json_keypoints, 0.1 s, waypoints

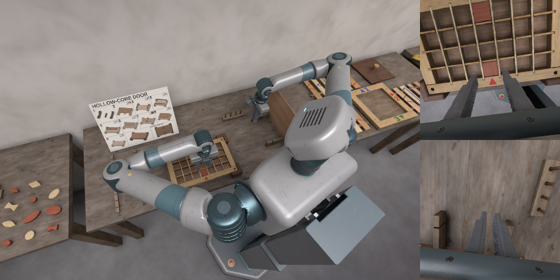R 463 -299 942, 0 0 -100, 97 -26 0, 14. L 373 121 949, 0 0 -100, -26 -97 0, 49. Base. Camera 15 349 1904, 42 -31 -85, -57 -82 2
{"right": {"points": [463.0, -298.9, 1062.0, 446.7, -294.3, 942.0, 479.6, -303.1, 942.0]}, "left": {"points": [372.8, 121.1, 1068.6, 364.0, 87.8, 948.5, 382.1, 154.8, 948.7]}, "base": [0.0, 0.0, 0.000]}

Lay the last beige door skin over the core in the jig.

{"right": {"points": [463.4, -298.0, 1062.1, 446.7, -294.2, 942.1, 479.7, -302.8, 942.1]}, "left": {"points": [373.1, 121.0, 1068.2, 364.4, 87.8, 948.1, 382.5, 154.8, 948.3]}, "base": [-0.3, 0.3, 0.000]}
